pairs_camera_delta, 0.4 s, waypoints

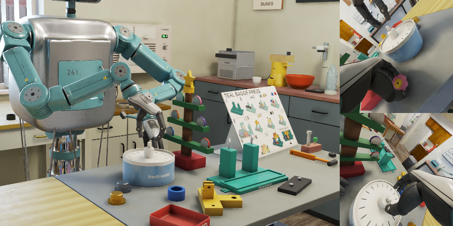R -65 72 1415, -3 98 20, 89 12 -44, 50, tips 15 14 124, 21 79 125, 4 79 125. L -67 163 1600, -3 98 18, -53 -17 83, 46, tips 16 -16 125, 22 -77 125, 4 -77 125. Base. Camera 488, 3 -98 -19

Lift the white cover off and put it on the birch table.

R: position x=+0 y=+5 z=+1 rotation rx=-0.7 ry=-0.1 rz=+0.2 grip=+1 thumb thumb_x=+0 thumb_y=+0 thumb_z=+0 index index_x=+0 index_y=+0 index_z=+0 | L: position x=+0 y=+1 z=+0 rotation rx=+0.1 ry=+0.0 rz=+0.0 grip=-15 thumb thumb_x=+2 thumb_y=-41 thumb_z=-14 index index_x=-1 index_y=+26 index_z=-7 middle middle_x=+0 middle_y=+15 middle_z=-4 | base forward=+0 left=+0 turn_left=+0.0
